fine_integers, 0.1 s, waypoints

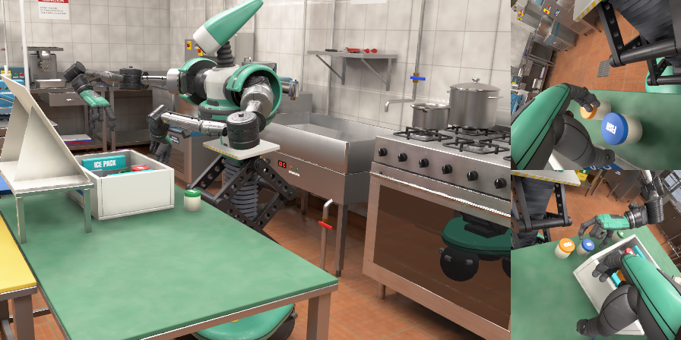R 470 -170 203, 0 1 -100, -49 87 1, 70, tips 15 4 125, 24 89 126, 6 89 126, -10 40 66, -22 39 60. L 336 26 88, 21 -21 -95, 71 71 0, 70, tips 15 -4 125, 24 -89 126, 7 -89 126, -10 -41 66, -21 -39 60. Base. Camera 1091 1772 548, -54 -81 -24, -83 55 3
47039,-17002,20292,7994,-30354,-98,7046,1520,373,12469,2370,8916,12552,635,8921,12551,-988,4031,6579,-2158,3868,5964,33582,2642,8783,10961,26347,-1665,6988,1482,-388,12459,2422,-8877,12597,659,-8875,12574,-981,-4059,6648,-2096,-3869,5971,0,0,0

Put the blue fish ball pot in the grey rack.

47021,-16942,20348,7994,-30342,-171,7043,1534,322,12465,2367,8936,12550,632,8941,12553,-993,4029,6589,-2135,3871,5972,33568,2731,8562,10965,26351,-1671,6948,1485,-593,12460,2371,-8785,12596,662,-8633,12575,-984,-4065,6646,-2068,-3863,5975,-2,0,-7
